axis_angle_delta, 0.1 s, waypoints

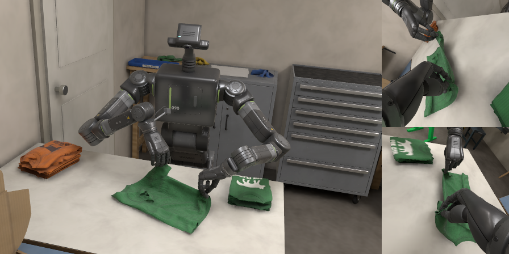R 384 -40 872, -27 1 -96, 70 69 -19, 0, tips 15 46 124, 24 56 126, 2 51 125, -12 47 121, -28 49 109. L 498 156 816, 10 -14 -99, 28 95 -10, 0, tips 16 -52 121, 24 -63 125, 5 -36 119, -10 -43 56, -22 -42 51. Base. Camera 1758 217 1590, -92 -10 -37, -13 99 7

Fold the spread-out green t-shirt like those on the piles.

right position: 4.0 -1.7 1.1; rotation: 0.42 0.91 -0.05 9.4; gripper: 0.0; thumb: 0.4 3.1 -1.7; index: -0.4 -1.9 -0.9; middle: 0.2 -0.9 -0.5; ring: 0.0 0.1 0.0; little: 0.0 0.0 0.0
left position: 1.6 -0.6 0.4; rotation: 0.35 0.90 0.25 6.9; thumb: 0.3 -2.2 -1.3; index: -0.3 1.5 -0.5; middle: -0.1 0.4 -0.2; ring: -0.1 0.0 0.0; little: 0.0 0.0 0.0
base: 0.0 0.0 0.0
